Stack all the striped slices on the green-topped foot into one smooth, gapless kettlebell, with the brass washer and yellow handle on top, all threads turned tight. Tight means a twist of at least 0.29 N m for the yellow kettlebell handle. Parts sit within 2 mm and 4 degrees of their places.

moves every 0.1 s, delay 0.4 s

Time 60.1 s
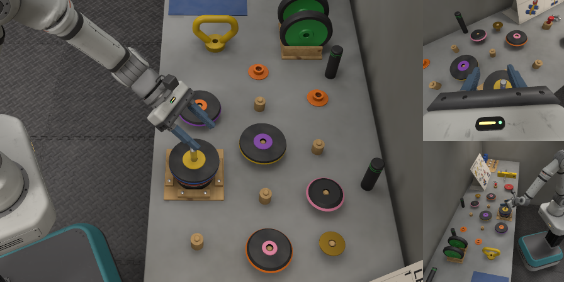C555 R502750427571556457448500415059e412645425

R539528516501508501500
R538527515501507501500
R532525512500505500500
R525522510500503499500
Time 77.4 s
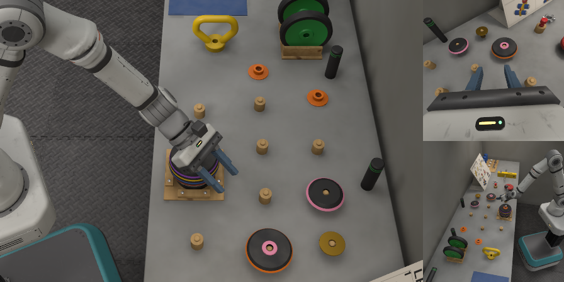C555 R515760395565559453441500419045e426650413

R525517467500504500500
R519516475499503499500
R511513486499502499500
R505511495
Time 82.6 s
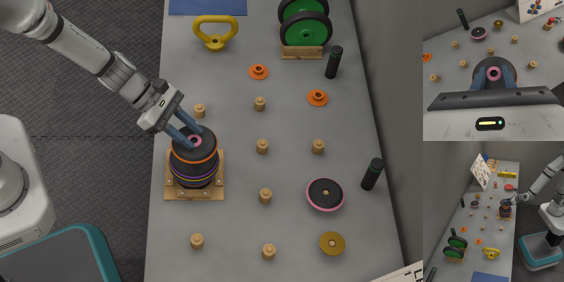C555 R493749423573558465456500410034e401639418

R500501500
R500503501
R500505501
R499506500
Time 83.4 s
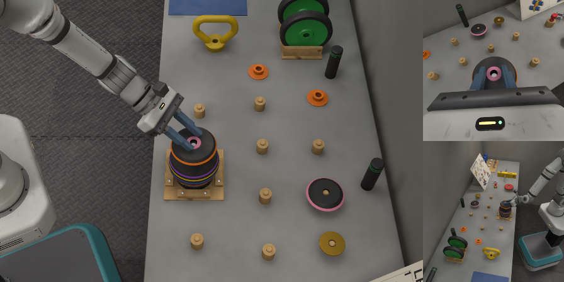C555 R493753423573558465457500410034e404641420

R499511500
R499507500
R499504500
R499502500
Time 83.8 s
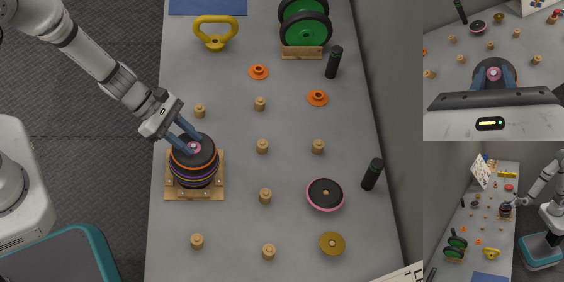C555 R493758423573558465457501410034e409643423

R500502500
R499501500
R499500500
hold
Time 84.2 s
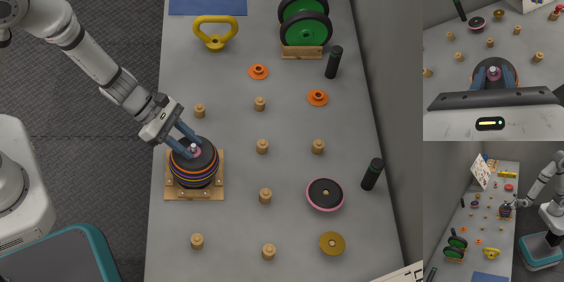C555 R493761423573558465457501410034e412644424

hold
R500500500500500501540
R500499500500500501540
R500499500500500500540
R500498500500500500540
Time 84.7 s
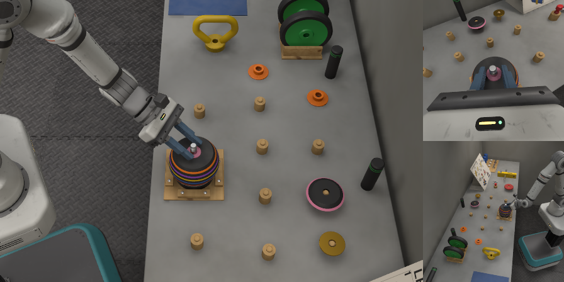C555 R493762423574558465457500410034e412645424

R500494500500500500540
R501489499500500500540
R505482498500499500540
R513478497500499500536
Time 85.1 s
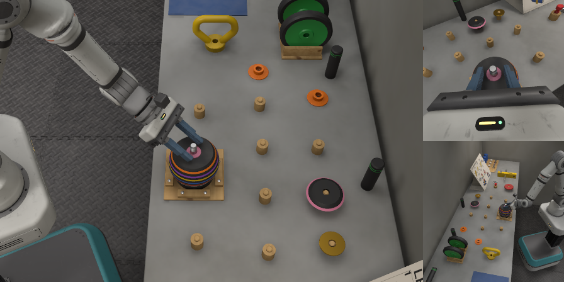C555 R493761423573559465457500410052e412644424

R525484494500499499500
R537494491500498499500
R545503490499497500500
R547508489499497500500
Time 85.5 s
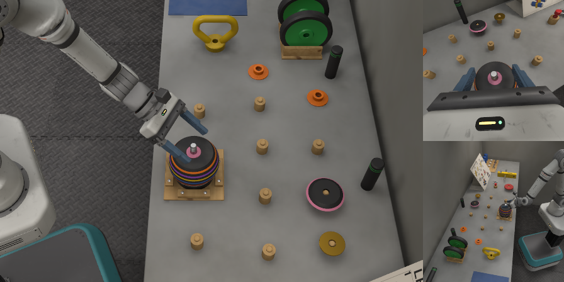C555 R495754423573559466457500410088e407642421

R547512489500496499500
R547514489500496499500
R547515489500496499500
R547515489500496499500
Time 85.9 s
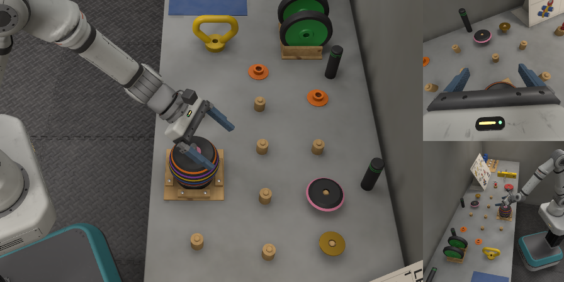C555 R513755419575558468461500408106e417646419

R548514489500496499500
R548514489500496499500
R547515489500496499500
R547515489500496499500
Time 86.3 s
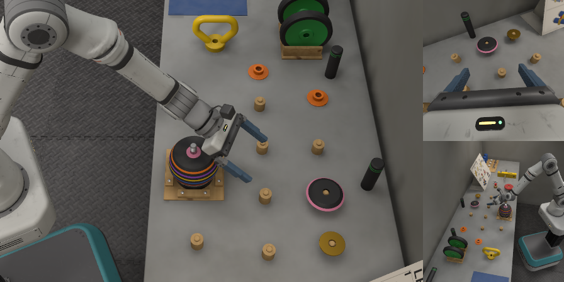C555 R534761414577557472466500406106e432655417

R546515490500496499500
R544515490500497499500
R538514492500498499500
R529513494
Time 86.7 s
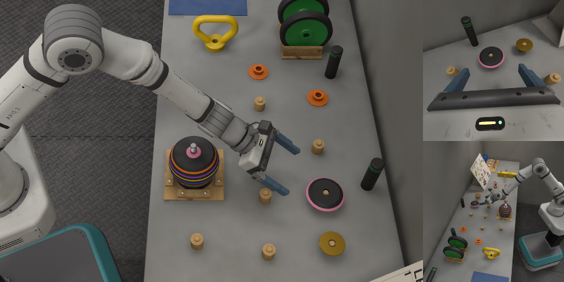C555 R554767410579557476471500404106e445666414

R516511497500499499500
R506510499
R502505500
hold
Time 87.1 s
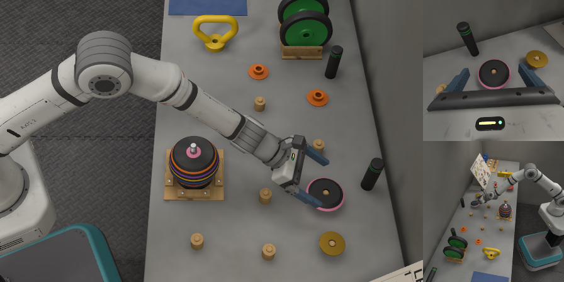C555 R571773406580556478474500403106e455678412

hold
hold
R500503500
R500506500
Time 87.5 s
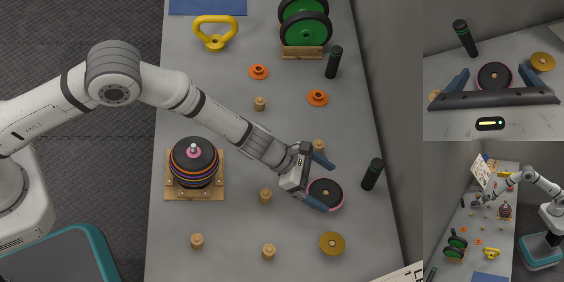C555 R573776406581555479475500403106e457681412

R500509500
R500509500
R500508500
R500507500
R500505500
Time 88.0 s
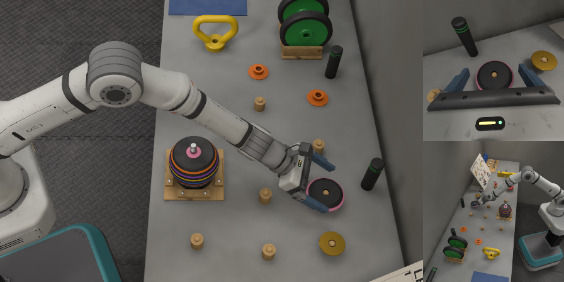C555 R573778406581555479475500403106e458682412

hold
hold
R499500500
R500500500500500501500
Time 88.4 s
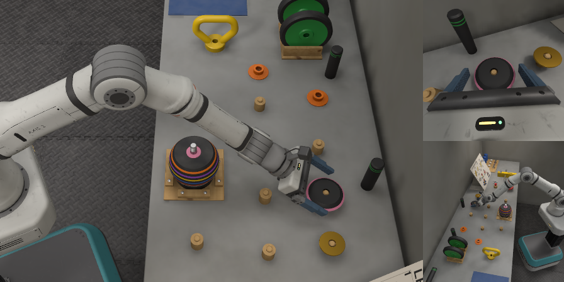C555 R573782406581555479475500403106e459684412

R500500500
hold
hold
hold
R500500499500500500460
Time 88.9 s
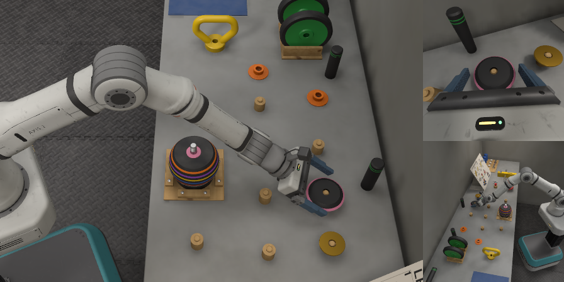C555 R573782406580556479475500403106e459684412

R500500499500500500460
R500499500500500500460
R500499500500500500460
R500499500500500500460
R500500500500500499490
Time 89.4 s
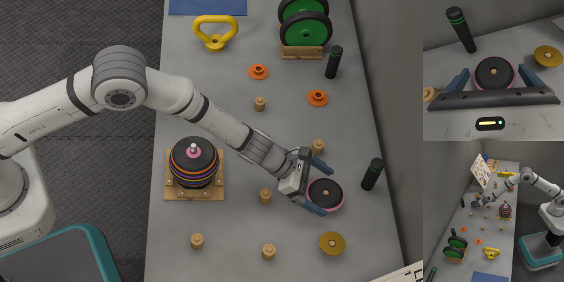C555 R573782406580556479475500403102e459684412

R500496500500500499490
R500489500500500500490
R498481500
R494476501
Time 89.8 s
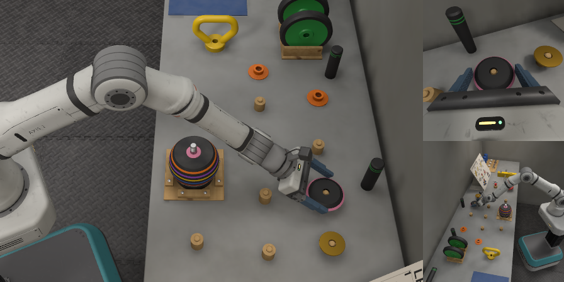C555 R573782406580556479475500403091e459684412

R484476504
R471477507500502500500
R460479509500503500500
R454481510500503499500
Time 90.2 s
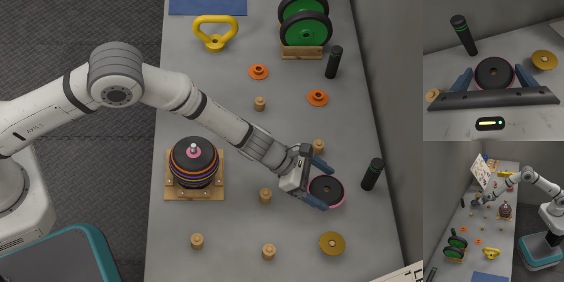C555 R572776406580556479475500403091e456680412

R452483511500503499500
R451483512500504500500
R451483511500504500500
R451484511500504500500
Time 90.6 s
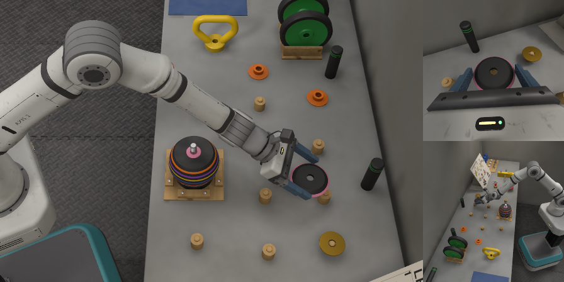C555 R556767410580556477472500404091e446667414

R451484511500504500500
R451483511500505500500
R451483511500505500500
R451484511500504500500
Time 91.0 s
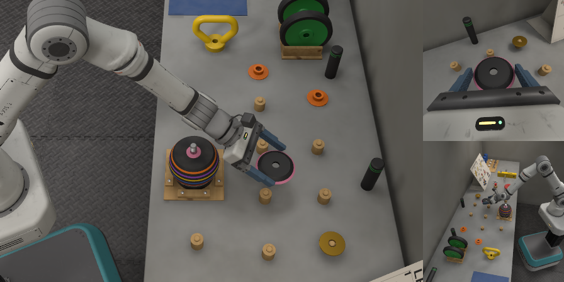C555 R536760414579556473467501406091e433655417

R451486511500503500500
R451488511500503500500
R456493510500503500500
R464500509
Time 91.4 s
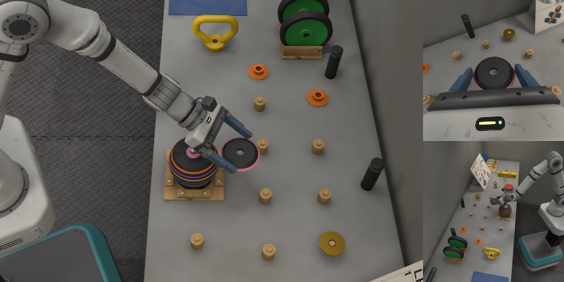C555 R514753418577556468461501408091e417646419

R475506506500502500500
R487509503
R495508501
R499504500
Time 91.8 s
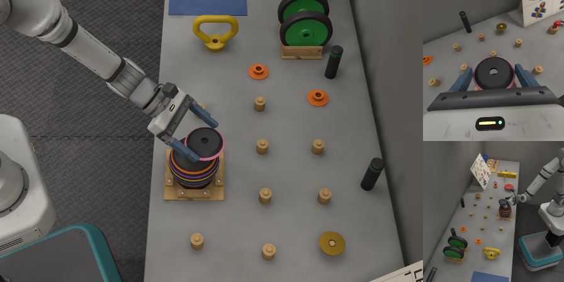C555 R496751422575556465458501409091e405641420

hold
hold
R500501501499500500500
R500503501
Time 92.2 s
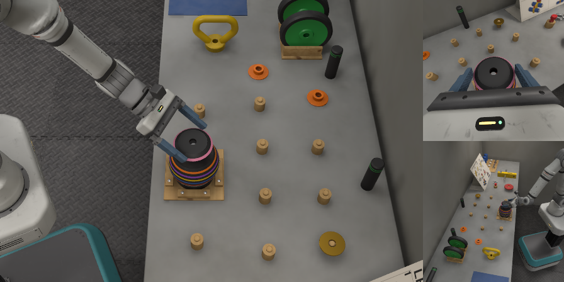C555 R492754423575556464457501410091e406641421

R500506501
R500507500
R500508500
R499509500
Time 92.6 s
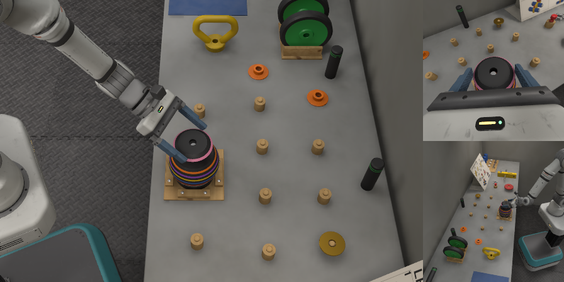C555 R492755423575556464457500410091e407642422

R499509500
R499507500
R499504500
R499503500
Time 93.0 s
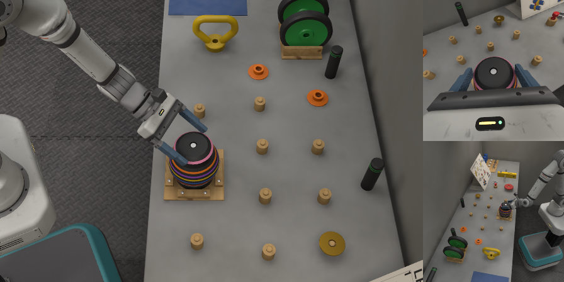C555 R492759423575556464457500410091e410644424

R500502500
R500501500
hold
hold
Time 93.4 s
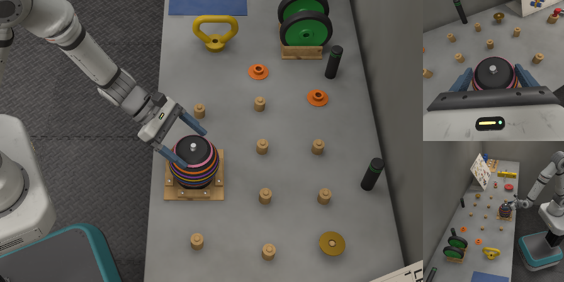C555 R492761423575556464457500410091e413645425

R500500500500500500510
R500499500500500500506
hold
R500498500
R500494500
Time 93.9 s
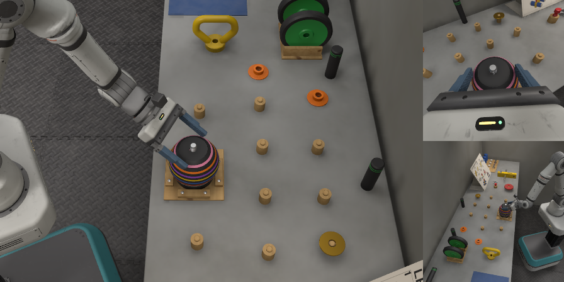C555 R493762423575555464457500410094e413645425

R500488499
R505482496500501500500
R512479492
R523484485500502500500
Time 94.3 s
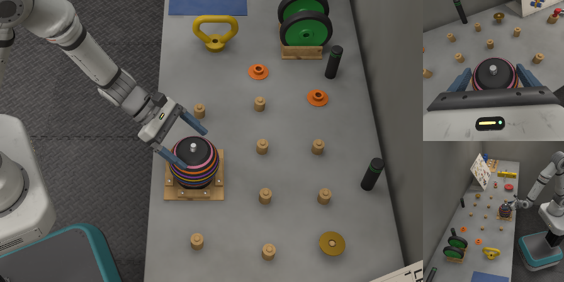C555 R493760424575555464457500410097e412645425

R532492479500503500500
R539502475500504500500
R542508473500505500500
R542511472500505499500
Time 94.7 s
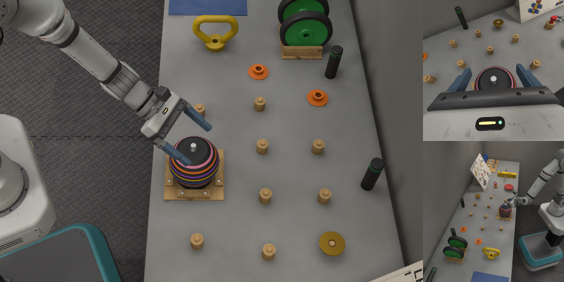C555 R498753420574555463455500411097e409642420

R541513472500505499500
R541513473500506500500
R541513473500506500500
R541513473500506499500
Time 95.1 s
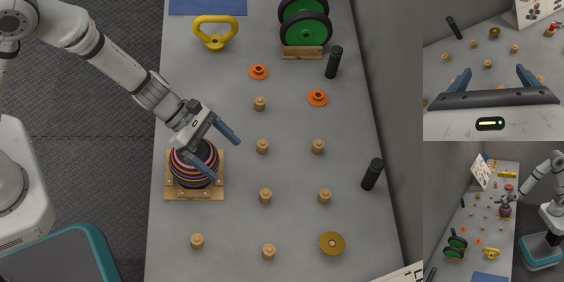C555 R515755409572556458449500414097e421648418

R541513473500506499500
R542514473500506500500
R542514473499505500500
R541513473499505499500
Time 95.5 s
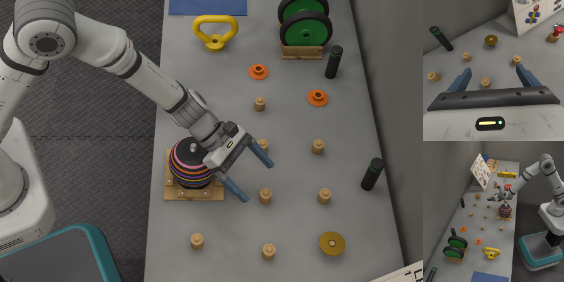C555 R533761397568556451442500419097e435657415

R541513473500505499500
R541513474500504500500
R539514475500504500500
R533513479
